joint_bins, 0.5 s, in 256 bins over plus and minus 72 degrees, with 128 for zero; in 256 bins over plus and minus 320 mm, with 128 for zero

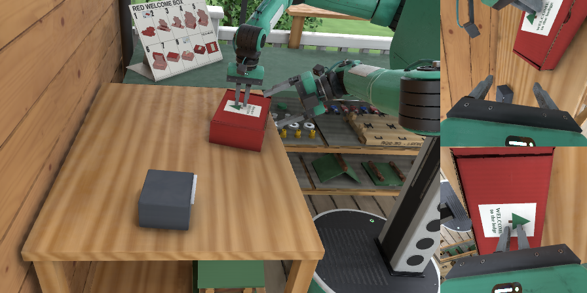R joints 96 19 -108 87 96 -73 -21, 621 -40 87, 2 1 -100, 100 -6 2, 16. L joints 97 42 -114 136 19 -82 15, 547 142 164, 85 -6 -52, -52 3 -85, 90. Torso joints 637. Base. Camera 733 1012 605, -5 -83 -55, -100 0 8

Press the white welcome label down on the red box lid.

130 131 129 139 127 127 136 36 128 128 128 128 128 128 128 209 128 128 128 128
